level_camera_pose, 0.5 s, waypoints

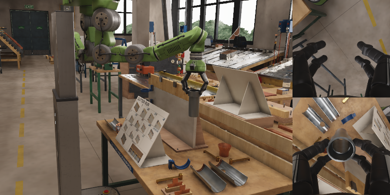R 233 266 1311, 1 100 -2, -94 1 34, 46, tips 19 -31 146, 18 31 146, -18 28 145, -18 -27 145. L -538 301 2170, 0 100 0, -97 0 22, 66, tips 19 41 146, 18 -41 146, -18 -40 147, -18 41 147. Base. Camera 647, 0 22 97, 100 -2 0
R558567578501600498406501534046t500500500i500500500m500500500r500500500 L365575792500600500403500522066t500500500i500500500m500500500r500500500 B500500500

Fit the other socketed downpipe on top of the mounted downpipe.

R574542599501600498410502544030t499524492i501465487m500470489r500529489 L365575793500600500403500522065i500499500
